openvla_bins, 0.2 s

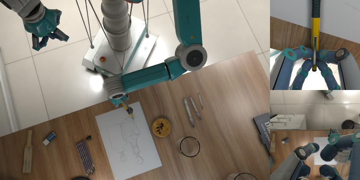R -243 -159 672, 1 22 98, 90 42 -11, 5, tips 0 0 123, 19 0 91, 0 19 91, -19 0 91. L -73 36 1028, -1 22 98, -14 97 -22, 11, tips 0 11 121, 13 0 122, 0 -14 122, -12 0 122. Camera 1027, 0 -21 -98

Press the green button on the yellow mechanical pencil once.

132 136 134 123 140 129 11 128 128 128 128 128 128 128 128 128 128 128 128 128 126 114 128 120 126 0 128 128 128 128 128 128 128 128 127 128 128 128
